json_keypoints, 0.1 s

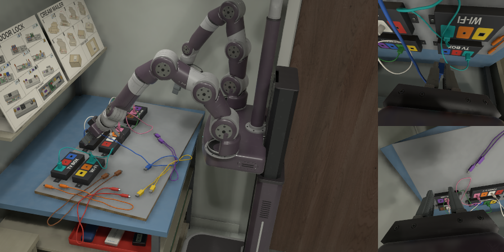R 335 -259 208, 25 -2 -97, 8 100 0, 36. L 608 183 148, 64 -16 -75, 24 97 0, 15. Base. Camera -18 1512 1074, 14 -85 -51, -98 -19 6
{"right": {"points": [305.3, -257.0, 324.3, 333.1, -287.3, 208.1, 337.5, -231.1, 208.2]}, "left": {"points": [531.6, 201.6, 238.4, 612.3, 199.7, 147.9, 604.0, 165.7, 148.0]}, "base": [0.0, 0.0, 0.000]}

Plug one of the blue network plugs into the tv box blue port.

{"right": {"points": [305.4, -257.1, 324.2, 333.1, -287.3, 208.0, 337.5, -231.0, 208.1]}, "left": {"points": [575.6, 193.3, 225.7, 658.5, 197.2, 137.7, 654.5, 167.7, 137.7]}, "base": [0.1, 0.0, 0.000]}
